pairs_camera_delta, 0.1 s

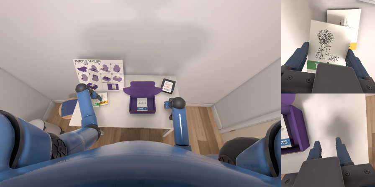R 215 96 832, 0 17 98, 100 0 0, 36. L -394 51 924, -1 37 93, 100 2 0, 88. Base. Camera 1699, 0 -50 -86

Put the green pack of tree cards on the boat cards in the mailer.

R: position x=+0 y=+0 z=+0 | L: position x=+51 y=+7 z=-13 rotation rx=-0.1 ry=+0.2 rz=-0.4 grip=-4 | base forward=+0 left=+0 turn_left=+0.0
